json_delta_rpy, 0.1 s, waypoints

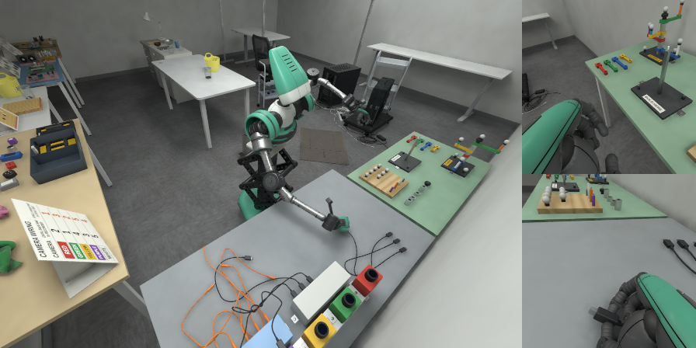R 593 -230 777, -34 37 -86, 75 66 -1, 0, tips 18 34 106, 19 54 108, 7 45 63, -10 43 56, -22 42 51. L 440 470 990, 44 -20 -88, -42 -91 0, 14, tips 17 -27 107, 17 -68 108, 6 -43 74, -10 -40 66, -21 -39 59. Base. Camera 678 -1036 1748, -44 59 -68, 79 61 2

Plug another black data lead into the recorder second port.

{"right": {"position": {"x": 0.0, "y": 0.0, "z": -0.4}, "rotation": {"roll": 0.0, "pitch": 0.0, "yaw": -0.1}, "thumb": {"thumb_x": 0.0, "thumb_y": 2.0, "thumb_z": -2.0}, "index": {"index_x": 0.0, "index_y": 1.0, "index_z": -2.0}, "middle": {"middle_x": 0.0, "middle_y": -1.0, "middle_z": 5.0}, "ring": {"ring_x": 0.0, "ring_y": 0.0, "ring_z": 3.0}, "little": {"little_x": 1.0, "little_y": -1.0, "little_z": 3.0}}, "left": {"position": {"x": 0.3, "y": -0.4, "z": -0.1}, "grip": 0.15, "thumb": {"thumb_x": -0.8, "thumb_y": -0.2, "thumb_z": -0.9}, "index": {"index_x": -0.2, "index_y": -0.2, "index_z": 0.0}, "middle": {"middle_x": 0.0, "middle_y": -0.8, "middle_z": -0.9}, "ring": {"ring_x": 0.0, "ring_y": 0.1, "ring_z": 0.0}, "little": {"little_x": 0.0, "little_y": 0.0, "little_z": -0.2}}, "base": {"forward": -0.5, "left": 0.7, "turn_left": 0.0}}
